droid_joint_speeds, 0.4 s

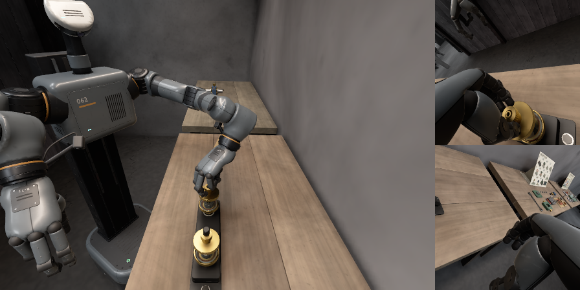R joints 85 104 -78 113 -103 68 -121, 531 -346 200, 0 0 -100, 90 -43 0, 62, tips 17 7 124, 27 86 125, 6 86 125, -13 40 67. L joints 76 28 -48 63 102 -84 -58, 635 -13 143, 1 -1 -100, 25 97 0, 27, tips 17 -25 124, 25 -68 125, 6 -70 125, -13 -42 58. Torso joints 634. Base. Camera 890 -379 564, -45 72 -52, 84 54 2

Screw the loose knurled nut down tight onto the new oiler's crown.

[0.00, 0.00, 0.00, 0.00, 0.00, 0.01, 0.01, 0.35, 0.000, 0.000, 0.000, 0.000, 0.000, 0.000, 0.000, 0.000, 0.000, 0.000, 0.000, 0.000, -0.07, 0.10, -0.01, 0.20, -0.07, 0.14, 0.26, 0.68, 0.000, 0.000, 0.000, 0.000, 0.000, 0.000, 0.000, 0.003, 0.000, 0.000, 0.002, 0.014, 0.000, 0.000, 0.000, 0.000]
